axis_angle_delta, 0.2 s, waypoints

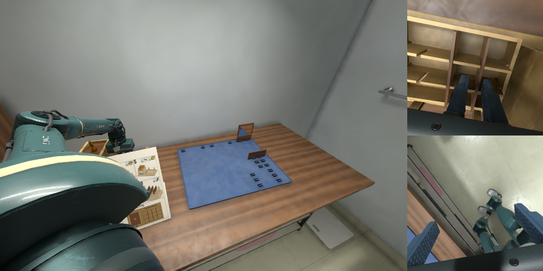R 370 -278 420, -1 -1 -100, -76 -65 1, 110. L 269 723 90, 0 0 -100, -77 64 0, 20. Base. Head 40 34. Camera 97 57 623, 63 53 -56, 64 -77 0

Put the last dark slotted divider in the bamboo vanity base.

right position: 0.0 0.0 0.0
left position: 2.7 -2.7 2.6; rotation: -0.02 -0.02 -1.00 10.5
base: 0.0 0.0 0.0
